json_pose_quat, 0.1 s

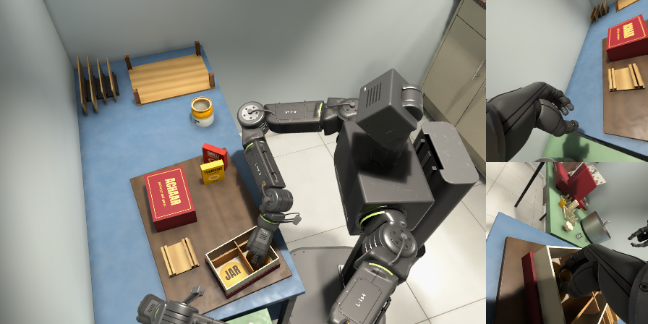R 366 100 54, 18 -2 -98, 36 93 4, 10, tips 12 28 104, 20 51 105, 5 51 105, -8 35 47, -18 35 43. L 622 298 186, -4 -8 -100, -87 50 0, 17, tips 13 -24 105, 20 -54 105, 5 -54 105, -8 -33 55, -18 -33 50. Base. Camera 430 589 1163, -2 -61 -79, -100 3 0
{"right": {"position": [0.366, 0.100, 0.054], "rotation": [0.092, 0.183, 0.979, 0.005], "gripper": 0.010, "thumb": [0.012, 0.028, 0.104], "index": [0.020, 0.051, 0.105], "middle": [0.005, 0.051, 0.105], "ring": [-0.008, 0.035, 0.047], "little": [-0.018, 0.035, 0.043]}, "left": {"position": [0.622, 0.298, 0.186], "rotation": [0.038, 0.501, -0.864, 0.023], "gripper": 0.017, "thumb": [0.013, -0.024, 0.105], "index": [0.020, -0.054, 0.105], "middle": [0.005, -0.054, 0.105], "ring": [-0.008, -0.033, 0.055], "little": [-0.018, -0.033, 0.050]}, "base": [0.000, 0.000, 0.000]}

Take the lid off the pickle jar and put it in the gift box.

{"right": {"gripper": 0.000, "thumb": [0.012, 0.032, 0.103], "index": [0.019, 0.047, 0.105], "middle": [0.005, 0.049, 0.104], "ring": [-0.008, 0.035, 0.048]}, "left": {"position": [0.622, 0.298, 0.187], "gripper": 0.018, "index": [0.020, -0.055, 0.105], "little": [-0.017, -0.033, 0.050]}}
